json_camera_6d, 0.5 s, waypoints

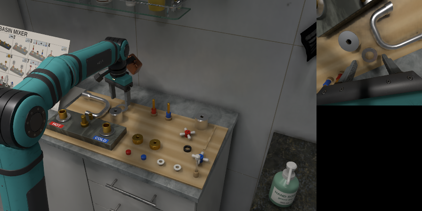R -155 -26 1268, 1 81 58, -77 -37 52, 72. Base. Camera 779, -1 -81 -58
{"arm": {"position": [-0.155, -0.026, 1.268], "rotation": [-0.641, 0.451, -0.621, -0.768, -0.371, 0.523], "gripper": 0.072}, "base": [0.000, 0.000, 0.000]}

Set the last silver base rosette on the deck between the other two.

{"arm": {"position": [-0.154, 0.006, 1.292], "rotation": [-0.641, 0.456, -0.617, -0.768, -0.368, 0.524], "gripper": 0.072}, "base": [0.000, 0.000, 0.000]}
